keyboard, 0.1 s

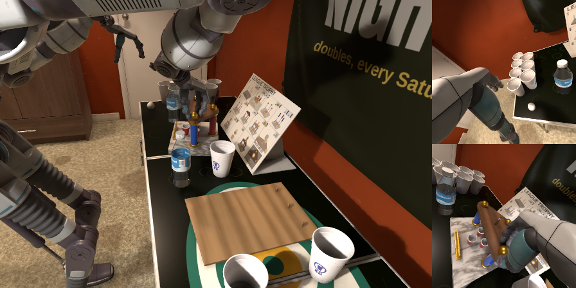R -67 442 964, 3 100 0, 69 -2 73, 34, tips 21 31 153, 33 85 154, 9 86 154. L -417 339 1364, 1 100 3, -69 3 -72, 119, tips 21 14 152, 30 -130 154, 6 -130 154. Base. Camera 624, 2 52 86, 100 -5 0

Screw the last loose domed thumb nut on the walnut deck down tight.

R> q10
